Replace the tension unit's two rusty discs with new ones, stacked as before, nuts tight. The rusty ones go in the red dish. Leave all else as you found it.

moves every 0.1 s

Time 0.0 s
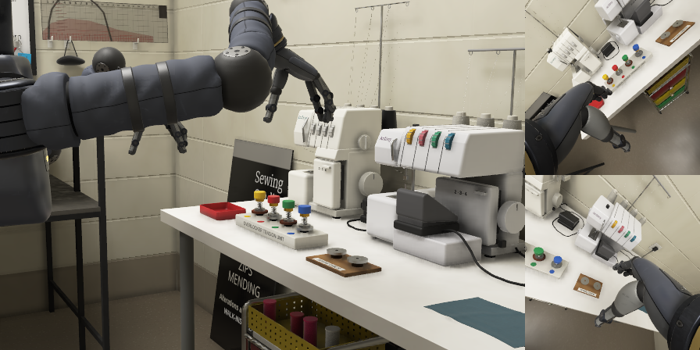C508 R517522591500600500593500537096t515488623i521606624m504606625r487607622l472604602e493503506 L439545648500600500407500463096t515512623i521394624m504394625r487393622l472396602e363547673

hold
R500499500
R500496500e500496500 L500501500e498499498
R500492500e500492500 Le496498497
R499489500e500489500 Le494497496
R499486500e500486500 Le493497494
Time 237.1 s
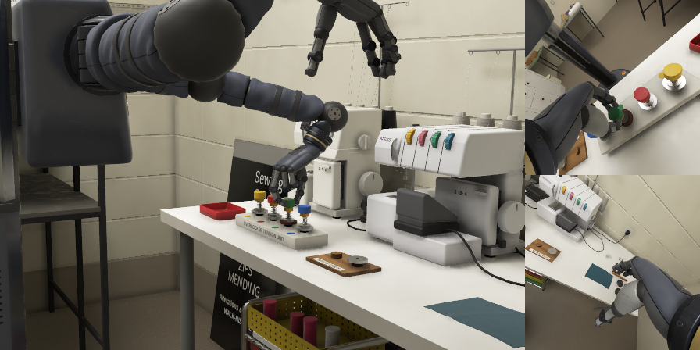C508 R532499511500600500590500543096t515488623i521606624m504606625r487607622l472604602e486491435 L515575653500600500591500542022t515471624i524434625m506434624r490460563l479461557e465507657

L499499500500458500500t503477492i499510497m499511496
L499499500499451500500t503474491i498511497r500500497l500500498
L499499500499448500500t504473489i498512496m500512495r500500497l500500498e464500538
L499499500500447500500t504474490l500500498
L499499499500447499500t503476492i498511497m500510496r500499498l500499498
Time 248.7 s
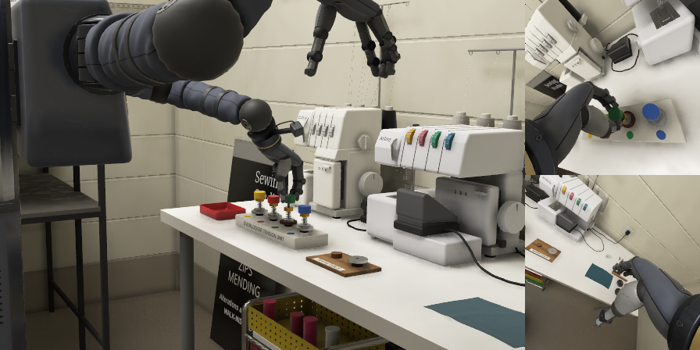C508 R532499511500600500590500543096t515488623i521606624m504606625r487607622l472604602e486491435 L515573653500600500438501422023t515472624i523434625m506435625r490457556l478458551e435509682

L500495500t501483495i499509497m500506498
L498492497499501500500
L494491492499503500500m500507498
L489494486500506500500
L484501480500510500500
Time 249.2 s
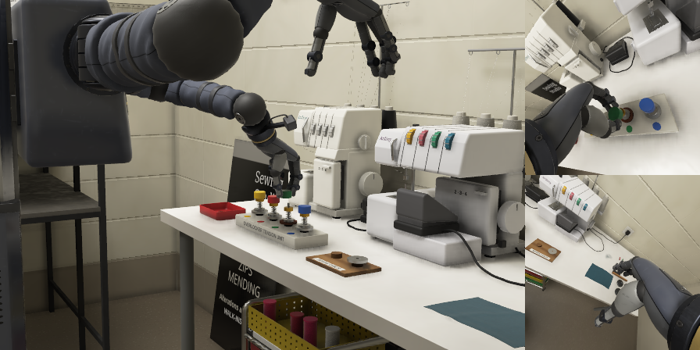C508 R532499511500600500590500544096t515488623i521606624m504606625r487607622l472604602e486491435 L512570649500600500433500426022t515471624i524434625m506435625r490457556l478458551e434508682

L479509473500513500500e493503503
L475513468500515500500e494504502
L474517468500515500500e495509500
L476522470500514500500e497511499
L482528477500511501500e499515497
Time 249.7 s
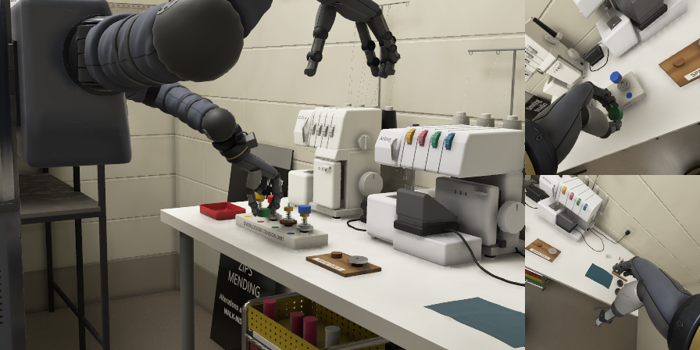C508 R532499511500600500590500544096t515488623i521606624m504606625r487607622l472604602e486491435 L499579632500600500416501446022t515471624i524434625m506435625r490457556l478458551e431512683

L490532486500506501500e499517497
L495531494499503500500e499515496
L499526498
L500519500500500500500
L500513500
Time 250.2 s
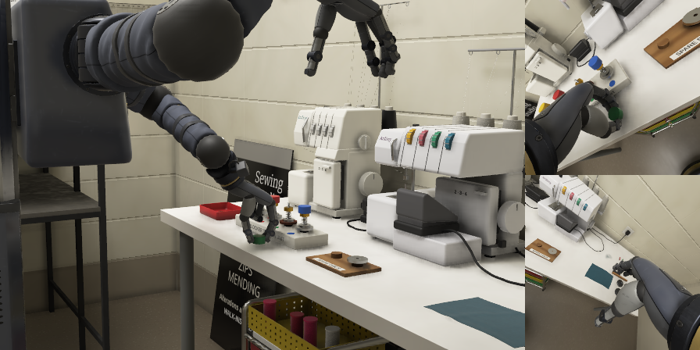C508 R532499511500600500590500544096t515488623i521606624m504606625r487607622l472604602e486491435 L497593630500600500414500449022t515471624i524434625m506435625r490457556l478458551e431519681

L500508500
L500505501
L500502501
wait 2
Lt502489497i499507498m500505498
L500500500t500497500i500502500m500501500
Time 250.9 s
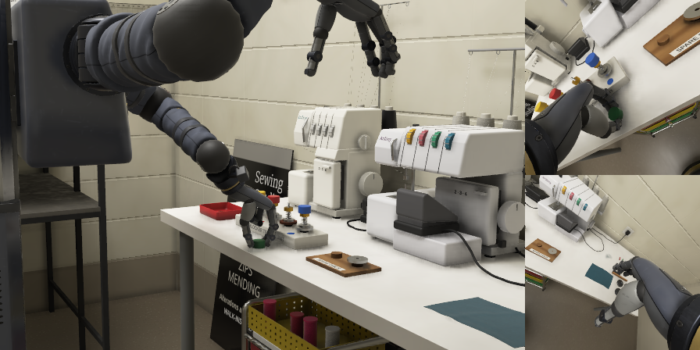C508 R532499511500600500590500544096t515488623i521606624m504606625r487607622l472604602e486491435 L497595630500600500414500449022t515471624i524434625m506435625r490457556l478458551e431521680

Lt500501500i500499500m500499500
Lt500502500i500498500m500498500
Lt500503500i500496500m500496500
Lt500504500i500495500m500495500r500500501
Lt500505500m500495500r500501502l500500503
